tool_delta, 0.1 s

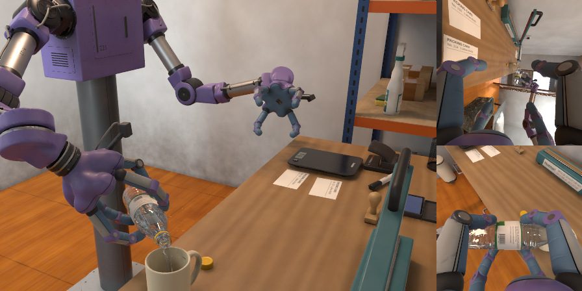R -147 408 713, 64 71 29, -15 49 -86, 78, tips 0 -50 178, 49 -3 178, -3 48 178, -49 4 178. L 186 357 1215, -18 26 -95, 66 -68 -31, 132, tips 0 76 179, 75 0 179, 0 -75 179, -75 0 179. Camera 530, 0 35 94, 100 0 0

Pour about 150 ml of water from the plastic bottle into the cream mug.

R500500499500500500485t500510497i485503496m503483495r516496495 L500500500500500500501i500500500m500499500r499500500
